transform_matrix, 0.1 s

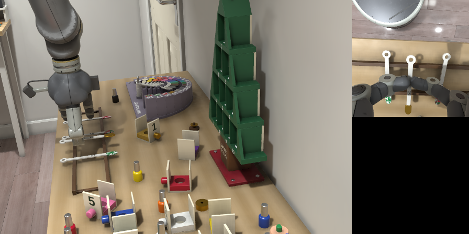R 459 -74 41, 1 2 -100, 53 85 2, 1, tips 0 -14 158, 30 120 161, 0 11 160, -30 119 162. Camera -6 -944 513, 61 68 -41, 72 -69 -6
matrix: -0.848 0.530 0.010 0.459 0.530 0.848 0.019 -0.074 0.002 0.021 -1.000 0.041; gripper: 0.001; thumb: 0.000 -0.014 0.158; index: 0.030 0.120 0.161; middle: 0.000 0.011 0.160; ring: -0.030 0.119 0.162

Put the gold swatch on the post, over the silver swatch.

matrix: -0.839 0.545 0.010 0.462 0.545 0.838 0.019 -0.073 0.002 0.021 -1.000 0.052; gripper: 0.000; thumb: 0.000 -0.013 0.157; index: 0.030 0.121 0.160; middle: 0.000 0.009 0.159; ring: -0.030 0.122 0.160
